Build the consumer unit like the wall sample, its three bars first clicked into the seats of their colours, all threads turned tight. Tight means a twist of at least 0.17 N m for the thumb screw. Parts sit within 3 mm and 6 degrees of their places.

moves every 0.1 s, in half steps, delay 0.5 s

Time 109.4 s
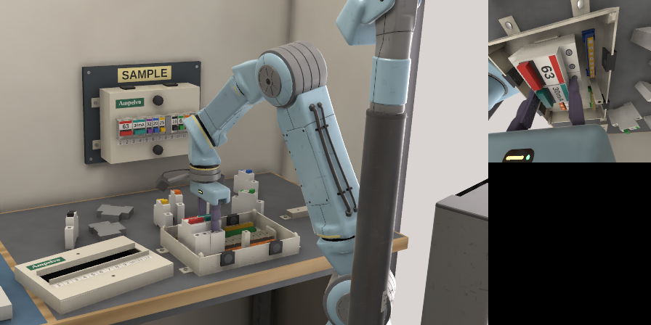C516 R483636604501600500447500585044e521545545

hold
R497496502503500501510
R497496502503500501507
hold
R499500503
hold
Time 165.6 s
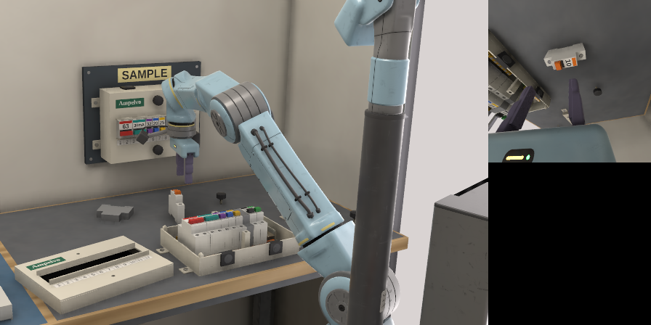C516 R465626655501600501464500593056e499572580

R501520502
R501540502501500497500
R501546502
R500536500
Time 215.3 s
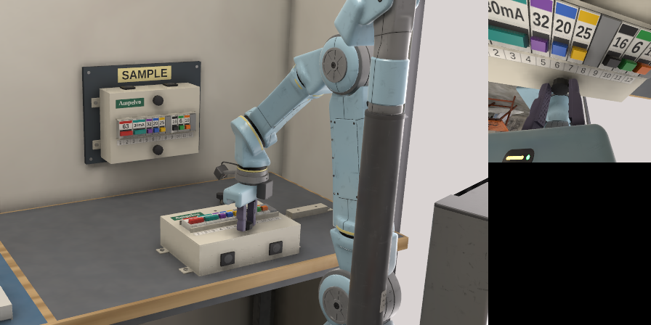C516 R508634596500600501543499590029e547538539

R490500495500398500500
R490500492500398500500
R494500490500398500500
R496500489500398500500
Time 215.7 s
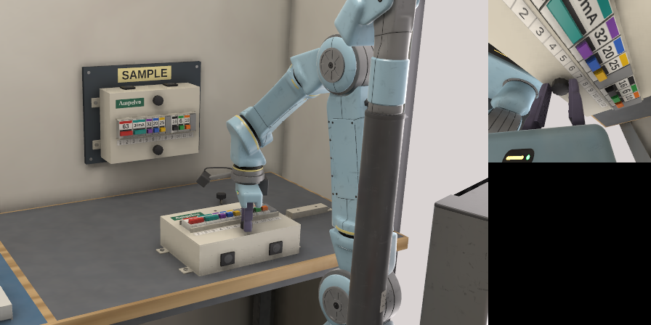C516 R505634596500600501469499595029e546538540

R497500488500396500500
R499500487500398500500
R502500487500400500500
R503500489500402500500
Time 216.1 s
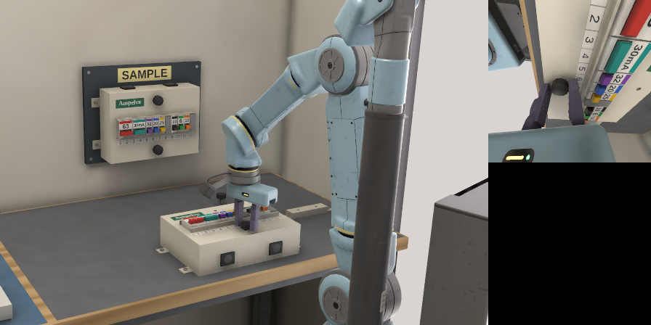C516 R503634595500600501417499555029e545538540

R505500490500402500500
R508500490500402500500
R509500492500404500500
R510500494500402500500
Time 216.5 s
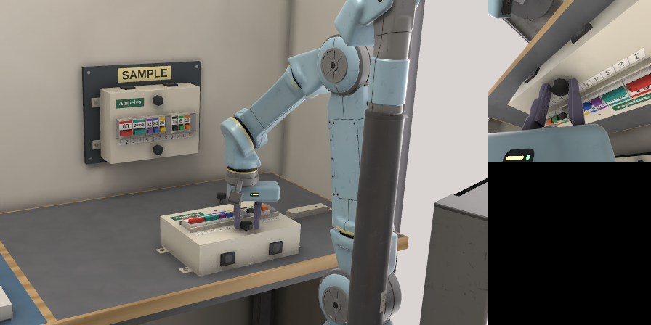C516 R503634592500600501404500473029e547538539

R511500496500404500500
R511500498501406502500
R512500500501406502500
R513500502500406500500
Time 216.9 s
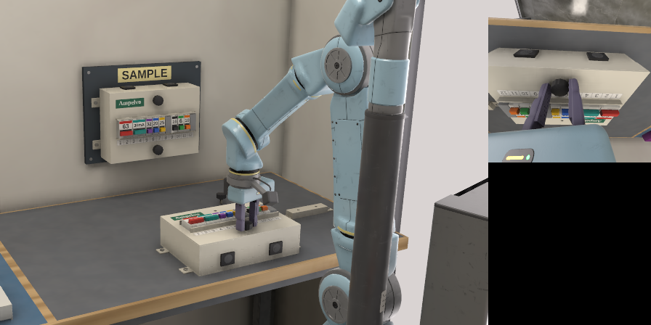C516 R504634590500600500439500421029e548538538

R510500505500408500500
R510500508500406500500
R510498508500406500500
R508500509500406500491
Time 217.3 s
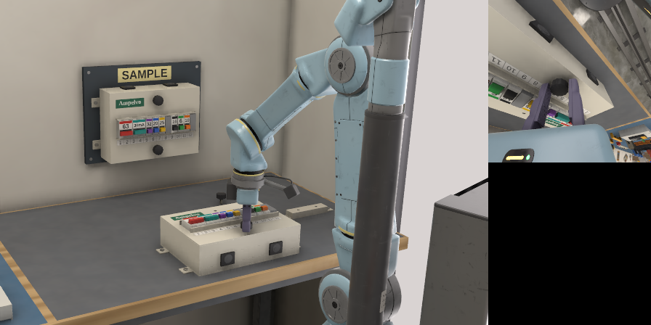C516 R506634589500600501507501400029e549538536

R502500508500432500500
R498500504
R498500497500524500500
R496500493500566500500
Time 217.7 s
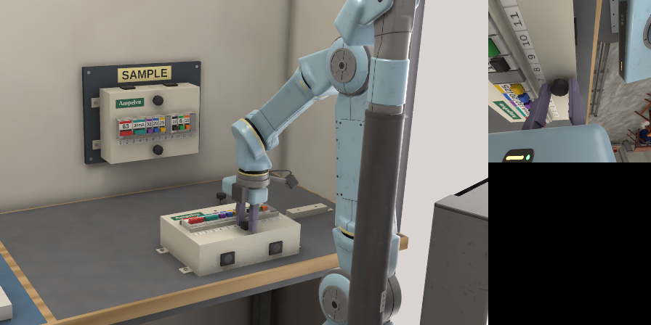C516 R509634591500600501576500435029e550538536

R495500491500588500495
R492500491500596500500
R491500493500596500500
R490500495500594500500
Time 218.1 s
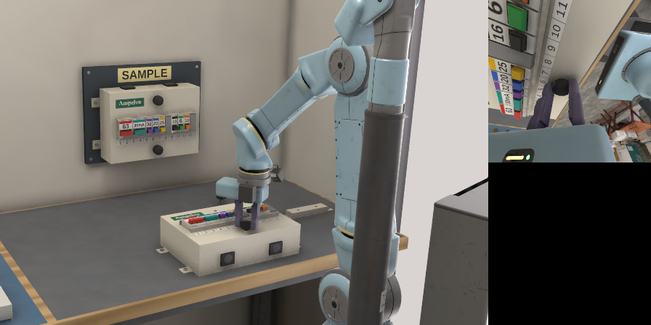C516 R509634592500600501588500453024e549538536

R489500497500594500500
R490500499500594500500
R489500502500596500500
R490500503500598500500
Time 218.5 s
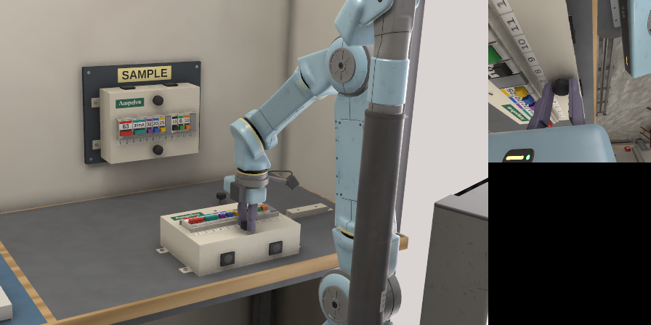C516 R507634590500600501538501408024e549538536

R491500505500600500500
R492500507500598500500
R493500509500600500500
R495500510500600500500
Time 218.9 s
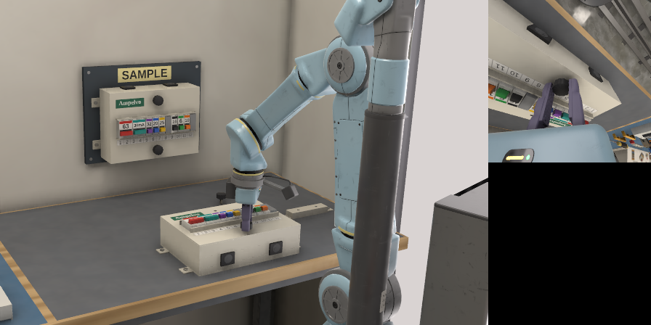C516 R505634590500600501469501405024e548538537

R497500511500598500500
R499500510500600500500
R502500511500604500500
R504500511500602500500
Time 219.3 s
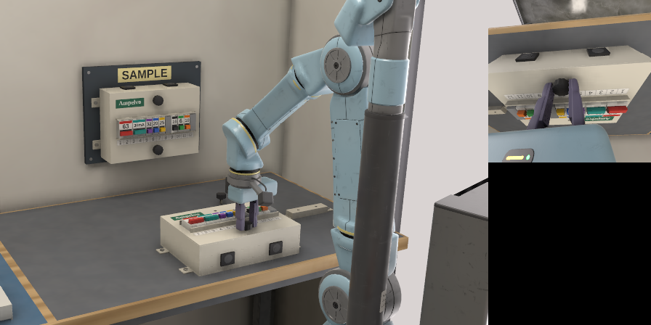C516 R503634591500600501413500451024e547538538

R506500510500604500500
R508500509500602500500
R510500508500604500500
R510500505500604500500
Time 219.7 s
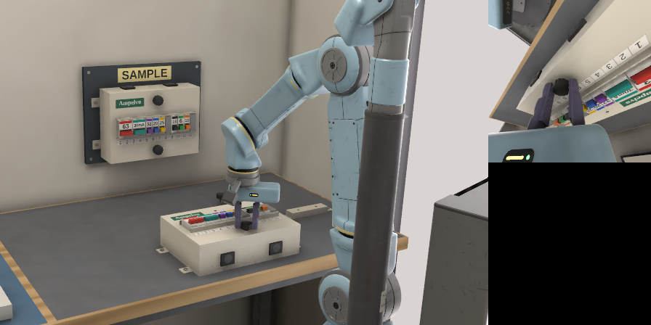C516 R503634593500600501401500514024e546538539

R512500504500604500500
R513500502500602500500
R513500499500602500500
R512500497498600501500
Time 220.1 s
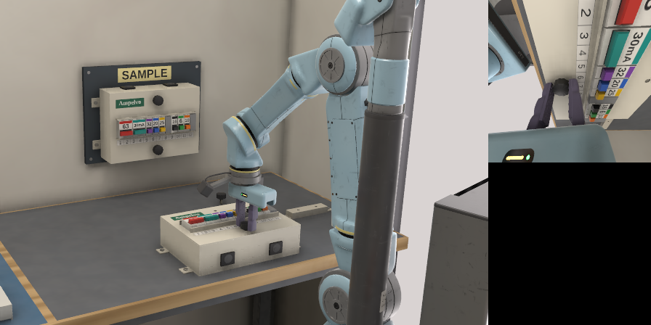C516 R504634595500600501439499579024e546538540

R510500497498580501500
R505500497500540500500
hold
hold
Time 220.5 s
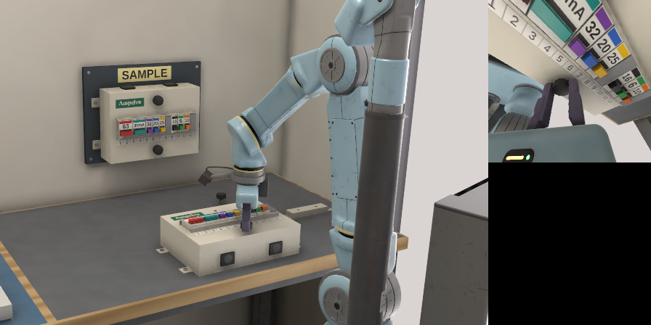C516 R506634596500600501522499598024e546538540

R503500501499500498510
R504500502499494498505
R498500504500456500500
R490500503500418500500
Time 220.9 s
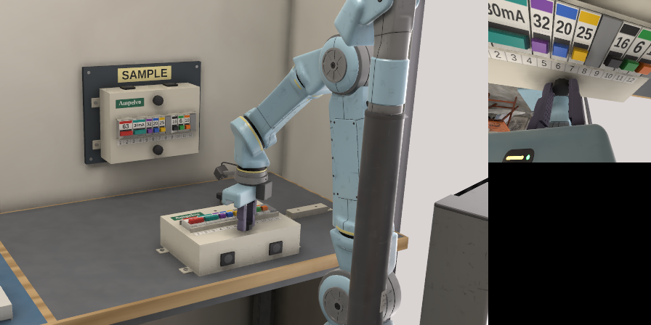C516 R507634595500600501555499584024e547538539

R488500503500402500500
R488500503498398501500
R487500498498398501500
R488502496500396500500
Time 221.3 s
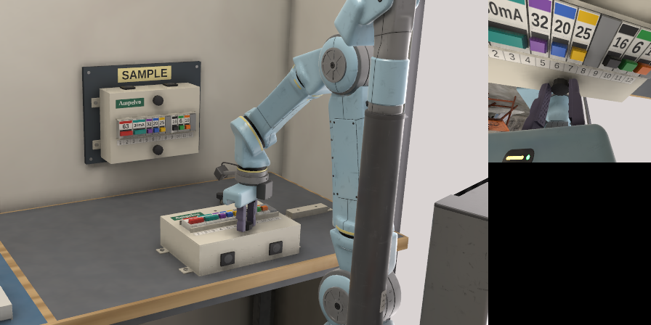C516 R508634596500600501543499590029e547538539

R490500492500396500500
R490500492500396500500
R492500491500398500500
R496500489500398500500
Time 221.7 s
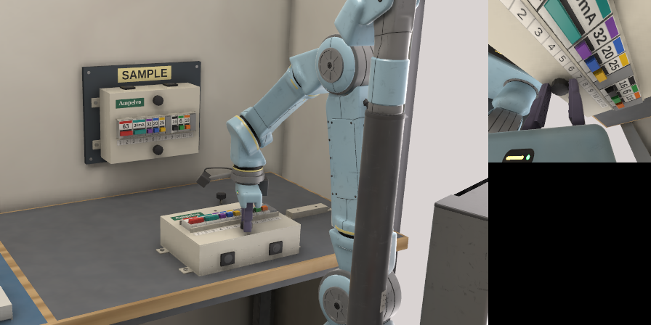C516 R505634596500600500479500598029e546538540

R497500488500398500500
R500500488501400502500
R502500487501400502500
R504500488500402500500
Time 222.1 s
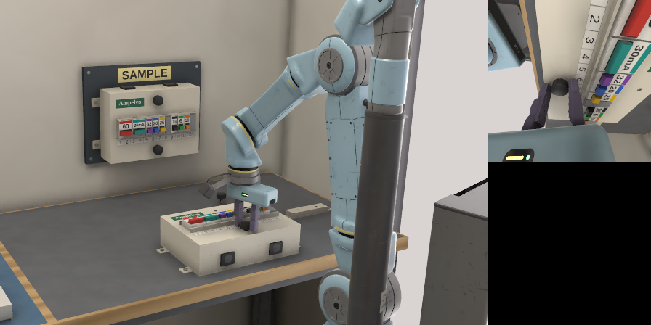C516 R503634595500600500411500546029e545538541

R505500490500400500500
R507500491500402500500
R509500492500402500500
R510500494500404500500
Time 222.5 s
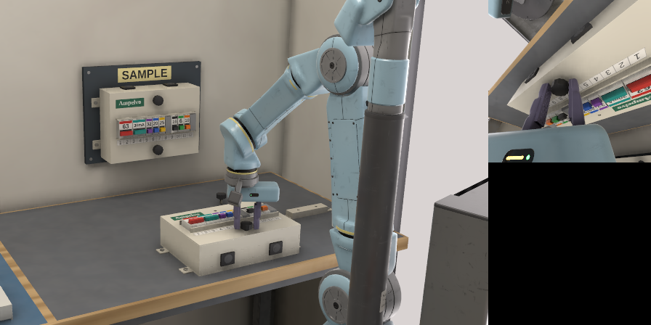C516 R503634592500600501402500483029e546538539

R511500496500406500500
R511500498500406500500
R512500500500406500500
R513500502501406502500
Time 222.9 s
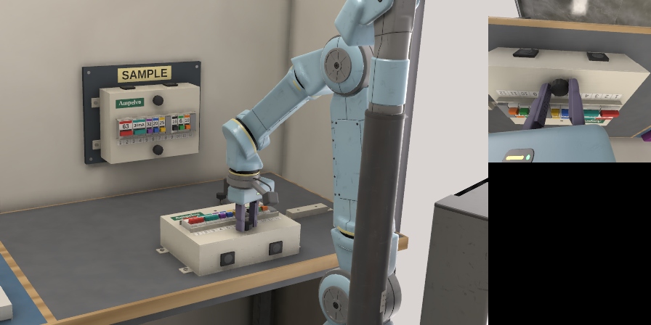C516 R504634590500600500447500415029e548538537

R512500504501406502500
R509500507500406500500
R507500508500406500500
R508498509500406500491
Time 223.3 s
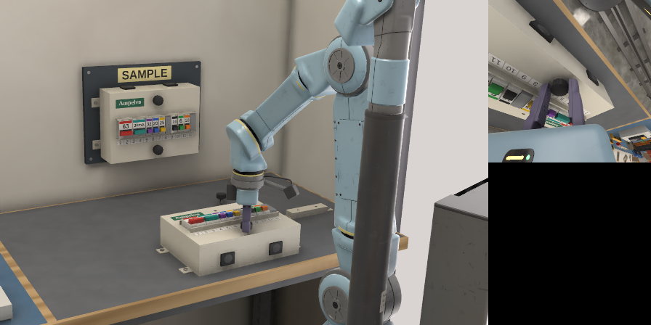C516 R506634589500600500515500401029e549538536

R504498507500434500500
R499500505
R498500497500522500500
R496500493500566500500
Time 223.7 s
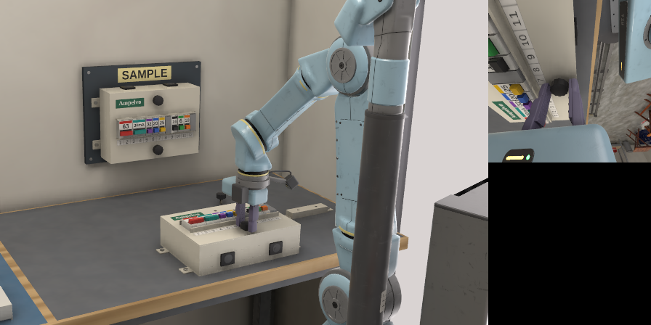C516 R509634590500600501576500435029e550538536

R495500491500590500500
R493500492500596500495
R491500493500596500500
R491500496500596500500
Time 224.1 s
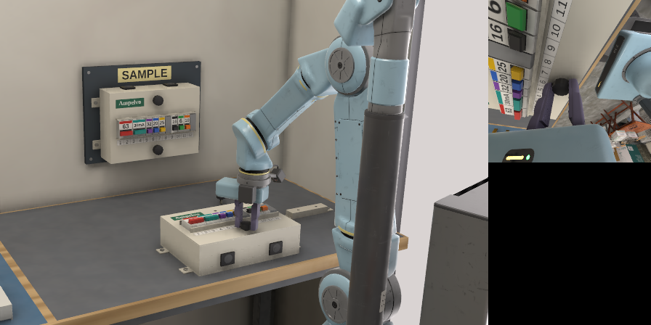C516 R509634592500600501589501454024e549538536

R491500496500596500500
R490502499500594500500
R491502501500596500500
R490502503500598500500
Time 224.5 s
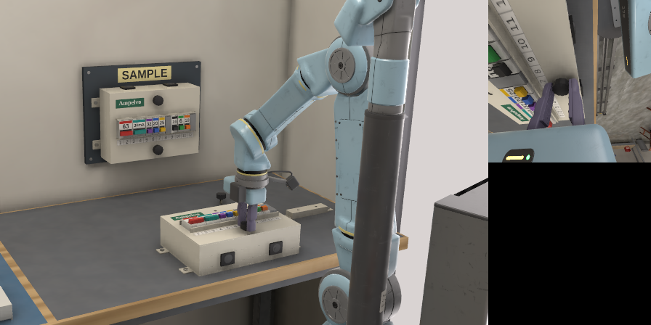C516 R507634590500600501539501408023e549538536

R491502505500598500500
R492502507500598500500
R492502507500600500500
R495502508500600500500
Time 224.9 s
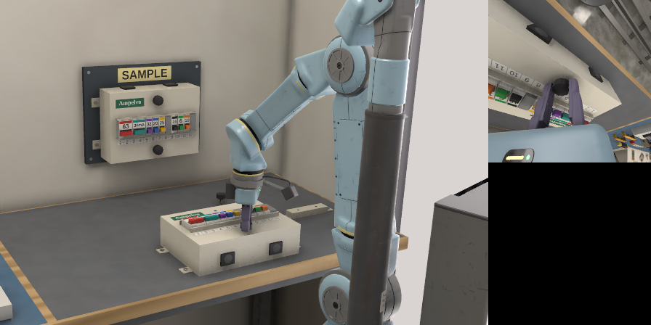C516 R505634590500600501468501405023e548538537

R496502509500598500500
R499502510500600500500
R502502511500602500500
R503502510500602500500
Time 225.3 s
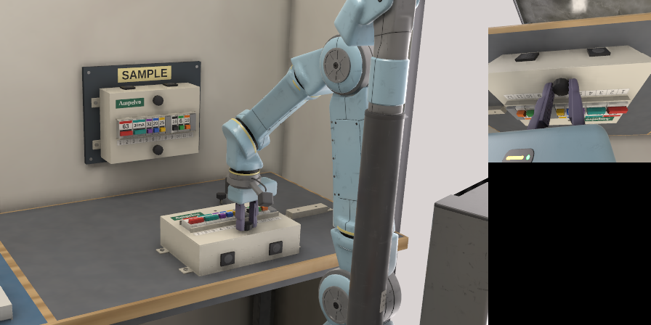C516 R504634591500600501418500443023e547538538

R505502509500604500500
R507502508500604500500
R509502507500602500500
R508502505500598500500
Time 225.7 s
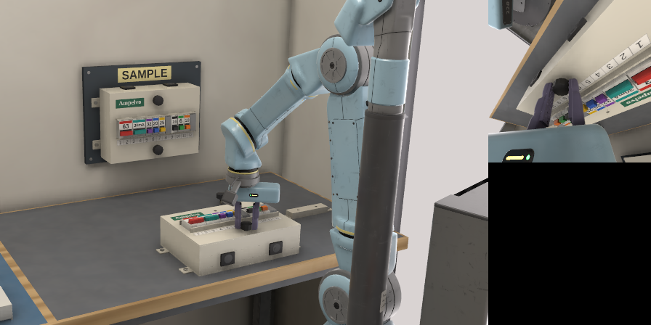C516 R503634594500600501403500523023e546538540

R507502503500572500500
R505502501500548500500
R504502500500534500500
R504502500500534500500
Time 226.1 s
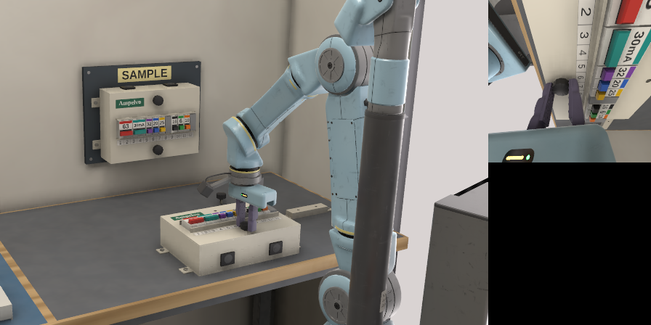C516 R504634595500600501447499585023e546538540

R504502500500534500500
R504502500500532500500
R504502500500538500500
R506502499500562500500
